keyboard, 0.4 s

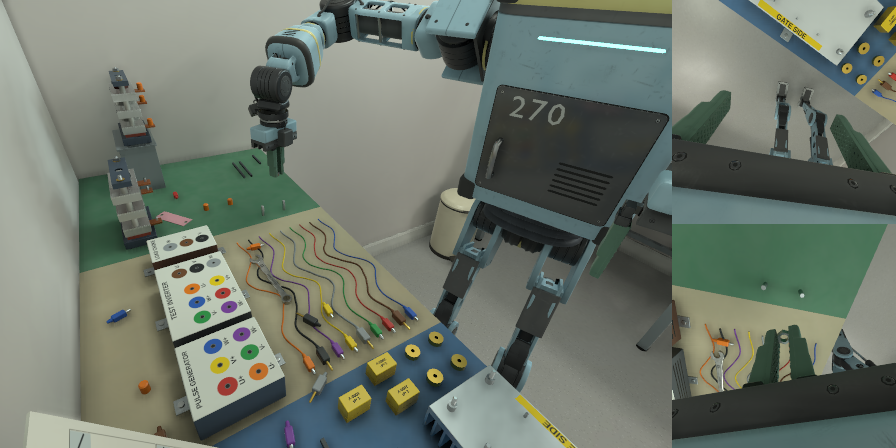R -134 391 803, 0 100 0, 56 0 83, 12. L 372 261 275, 0 100 0, -77 0 63, 110. Base. Camera 529, 2 56 83, 100 -4 0

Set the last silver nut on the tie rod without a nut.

R> a38 r69 s19 q12 x12
